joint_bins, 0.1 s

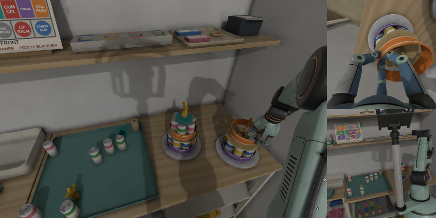R joints 52 26 101 13 46 -51, 324 -393 170, 9 -1 -100, 98 -15 9, 0, tips 0 -9 147, 5 4 146, -6 4 146. Torso joints 287. Base. Camera 52 178 730, 72 -29 -63, -37 -93 0

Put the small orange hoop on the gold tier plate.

126 130 123 122 133 134 4 128 128 128 128 128 128 128 128 128 128 128 128 128
